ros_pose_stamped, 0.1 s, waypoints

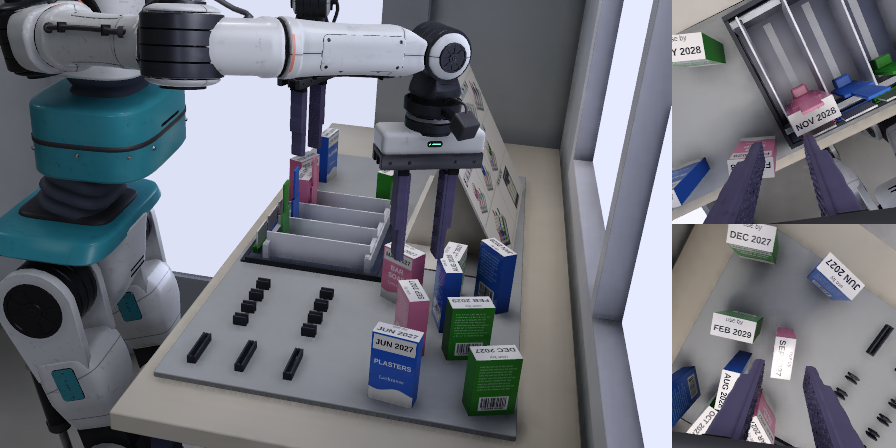R 564 -265 160, 0 0 -100, -94 -34 0, 42. L 339 146 140, 0 -1 -100, -38 -93 1, 42. Base. Camera 584 -1228 632, -12 90 -42, 99 15 5
right_pose: {position: {x: 0.5645, y: -0.2650, z: 0.1603}, orientation: {x: 0.819, y: -0.574, z: -0.001, w: 0.001}}
right_gripper: {position: 0.0424}
left_pose: {position: {x: 0.3393, y: 0.1456, z: 0.1399}, orientation: {x: 0.981, y: -0.193, z: 0.000, w: 0.003}}
left_gripper: {position: 0.0424}
base: {forward: 0.0000, left: 0.0000, turn_left: 0.000}

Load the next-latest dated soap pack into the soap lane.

right_pose: {position: {x: 0.5644, y: -0.2649, z: 0.1602}, orientation: {x: 0.819, y: -0.574, z: 0.000, w: 0.001}}
left_pose: {position: {x: 0.3366, y: 0.1577, z: 0.1439}, orientation: {x: 1.000, y: -0.029, z: 0.000, w: 0.003}}
base: {forward: 0.0000, left: 0.0000, turn_left: 0.001}
